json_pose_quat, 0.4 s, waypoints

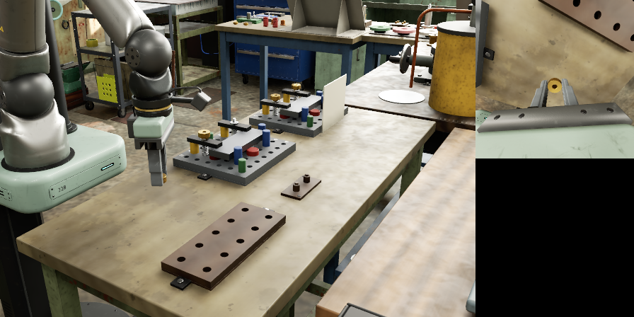R 462 -41 79, 0 -1 -100, 49 -87 1, 26. Base. Camera 1055 -666 483, -51 76 -40, 83 55 -2
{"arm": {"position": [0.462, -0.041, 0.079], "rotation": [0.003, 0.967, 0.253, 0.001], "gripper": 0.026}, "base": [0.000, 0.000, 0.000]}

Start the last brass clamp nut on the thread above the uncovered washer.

{"arm": {"position": [0.441, 0.057, 0.096], "rotation": [0.001, 0.879, 0.477, 0.001], "gripper": 0.000}}
